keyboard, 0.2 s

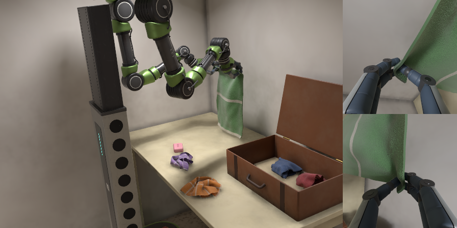R 334 400 1859, 60 50 62, 35 -87 36, 0, tips 0 -6 145, 12 7 148, -12 5 148. L 235 402 2051, 89 24 38, -3 88 -48, 0, tips 0 4 144, 12 -8 147, -12 -5 147. Base. Camera 815, -3 31 95, 100 9 0

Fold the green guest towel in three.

R> d17 f1 w8 L> d17 f1 w9 k1 j2
